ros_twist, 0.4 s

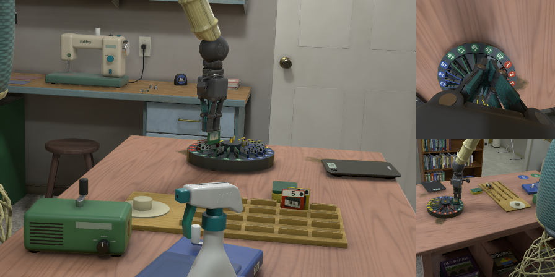R 766 2 887, 0 0 -100, -40 92 0, 2. Base. Camera -16 -1784 1271, 39 90 -21, 92 -39 4

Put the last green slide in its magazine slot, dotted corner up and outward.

twist: {linear: {x: -0.001, y: 0.000, z: -0.007}, angular: {x: 0.00, y: 0.01, z: -0.04}}
gripper: {position: 0.000}
cmd_vel: {linear: {x: 0.000, y: 0.000}, angular: {z: 0.000}}
